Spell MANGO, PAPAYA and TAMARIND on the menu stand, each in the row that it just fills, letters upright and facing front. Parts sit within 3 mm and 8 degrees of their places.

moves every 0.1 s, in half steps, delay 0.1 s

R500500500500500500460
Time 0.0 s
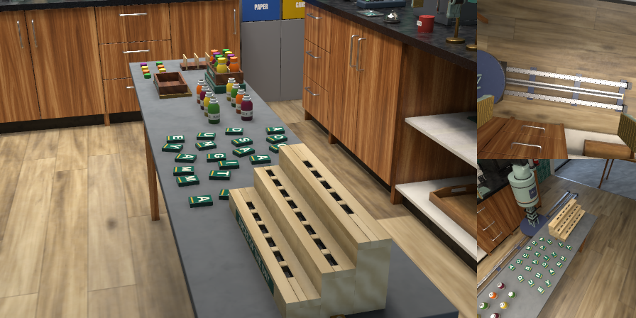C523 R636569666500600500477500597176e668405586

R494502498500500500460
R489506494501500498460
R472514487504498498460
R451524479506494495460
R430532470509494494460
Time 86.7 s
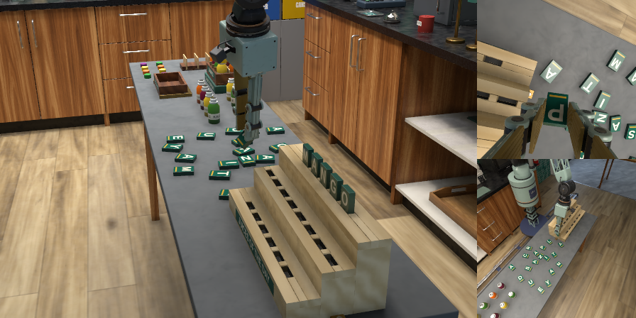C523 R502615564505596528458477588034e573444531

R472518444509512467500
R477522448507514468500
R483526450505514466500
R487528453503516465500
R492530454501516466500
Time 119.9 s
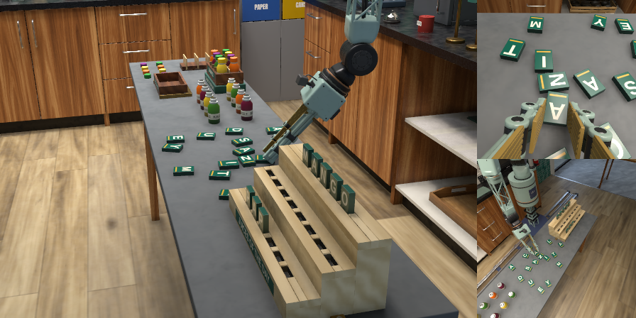C523 R522654624436577501501500600034e590472611

R498478496501500498500
R491458486504498495500
R480446470506496489500
R465448447509492482500
R453456430512490477500
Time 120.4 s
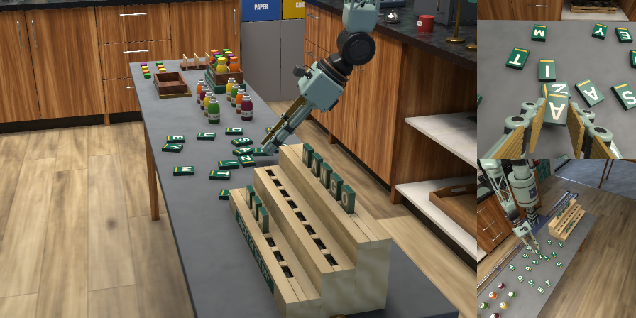C523 R519644619439579502499497600034e589460599

R447462418515490476500
R448466416515490476500
R450472413515490476500
R453474413514492475500
R455476409514494475500
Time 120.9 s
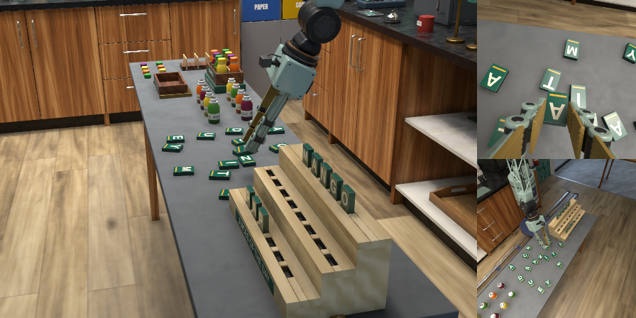C523 R507636599456589507488487598034e582450574

R458478409515494474500
R462482407513494472500
R466486405513496472500
R472490404510498473500
R476492405510500473500
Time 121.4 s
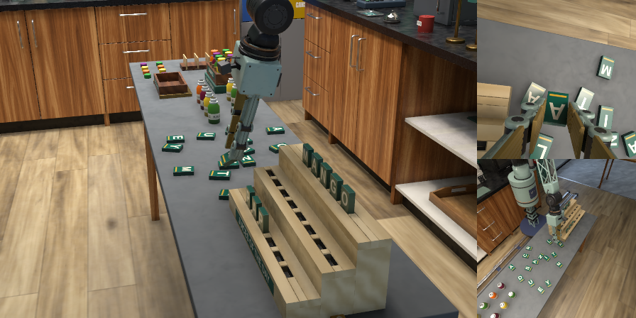C523 R496630571482597518478478595034e571449540

R482494404509500472500
R486498402508502469500
R492502404507504468500
R496504405504504468500
R503506410502506467500
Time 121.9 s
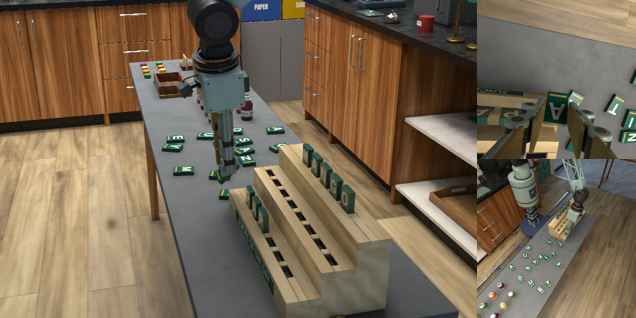C523 R492629545510596526473478594034e560460518

R507506410501508466500
R510506413501508466500
R517506418499508464500
R523506420496508465500
R525506424495508464500
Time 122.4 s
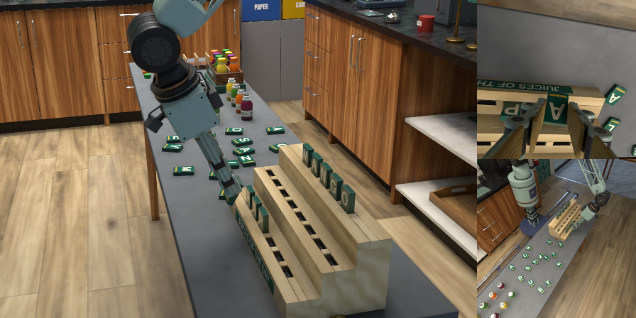C523 R494629522538589526473483595034e551477506

R531504425496508462500
R533506432496508462500
R538508439495506464500
R538512449494506468500
R535524466495504476500
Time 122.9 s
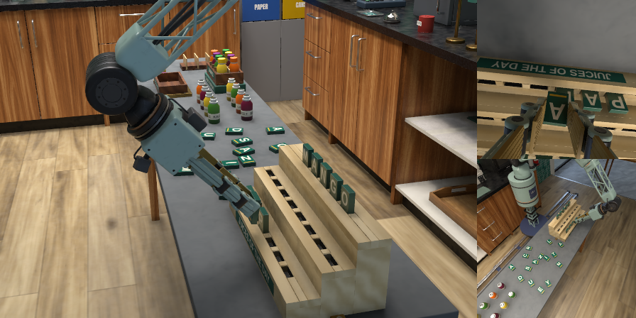C523 R504630500567571520475496597034e542503495

R528530483496504485500
R518526496499504492500
R506516502
R502508501
hold
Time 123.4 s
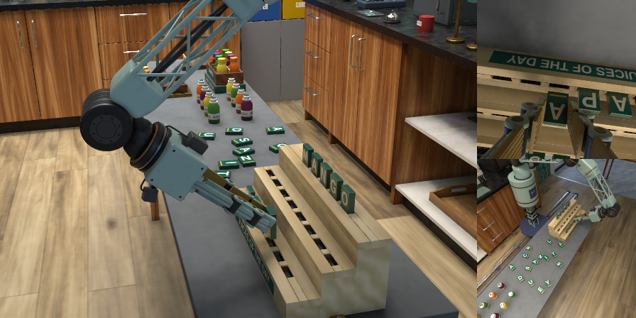C523 R509635497575564518477500597034e540511494

hold
hold
R499504502
R499508502
R502510501
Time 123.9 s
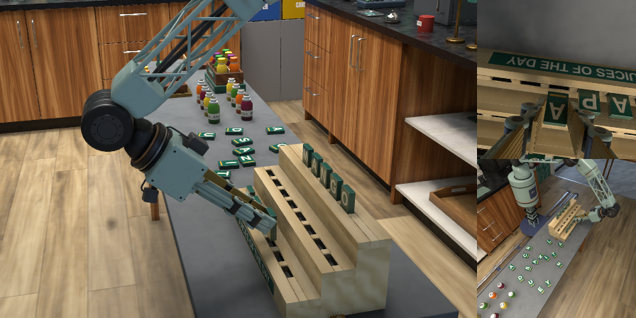C523 R509636497574564518477500597034e540512494

R502510501
R500510500
R498510499
R500510500
R500510500
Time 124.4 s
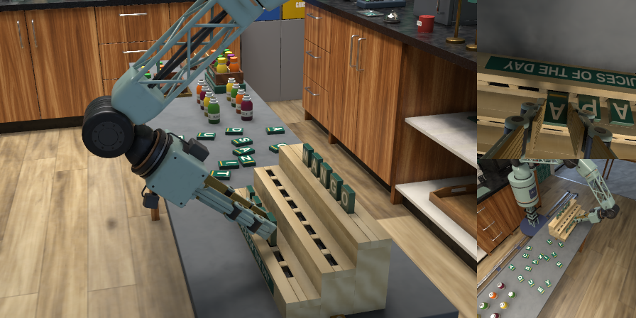C523 R509639497575564518477500597034e540514494

R500510500
R500512500
R500512500
R500510500
R500506500
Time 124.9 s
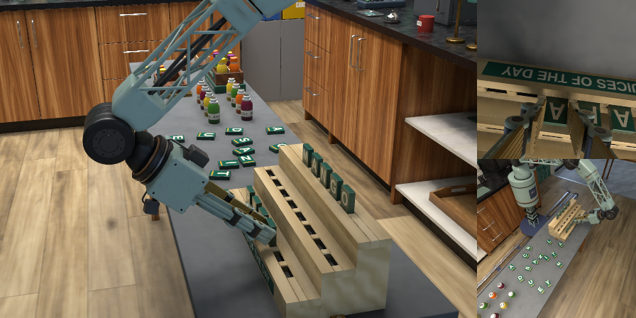C523 R509642497575564518477500597034e539516494

hold
hold
R500500500
hold
hold
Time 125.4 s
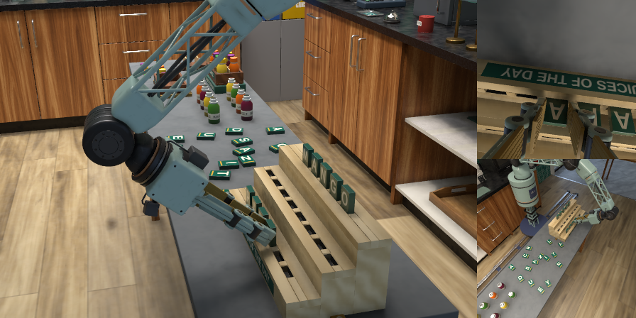C523 R509642497574564518477500597034e539516494

hold
R500500500500500500510
R500500500500500500505
hold
hold
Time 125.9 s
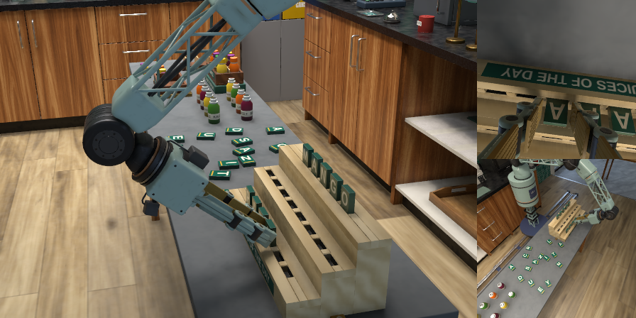C523 R509642497575564518477500597045e539516494

hold
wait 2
R494498498
R482496497
R462484497500500503500
R448472506502500504500
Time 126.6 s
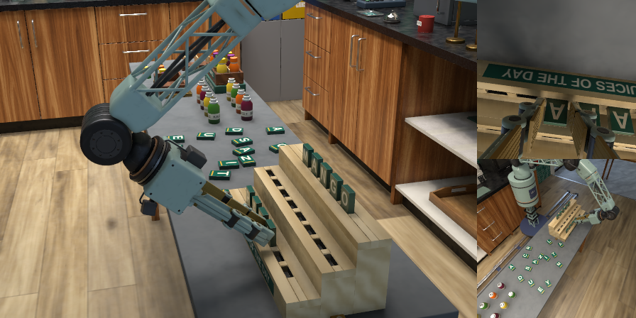C523 R507641496574564518477500597040e539517494

R452476541508502513500
R462492581514504525500
R471496603515504531500
R472500604513504532500
R474504602515502534500
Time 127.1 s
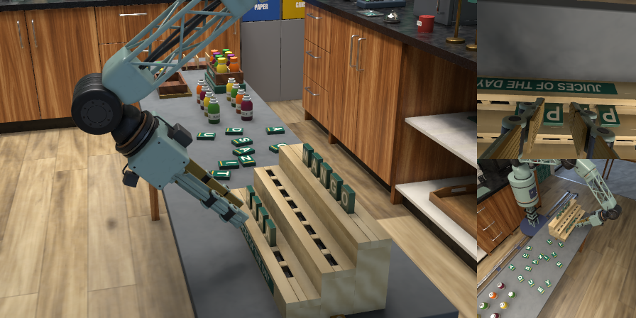C523 R495637513563575522481487597040e540507504

R474502602514500535500
R472500604513500537500
R472502604511500536500
R472502604511500536500
R472502604508498536500
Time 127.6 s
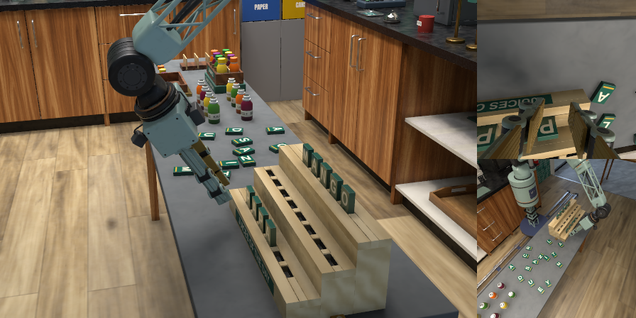C523 R488638539542586528489474596040e545491515

R472502604507498538500
R471502606505500536500
R471504603504500535500
R471504606501500536500
R472504604500500537500
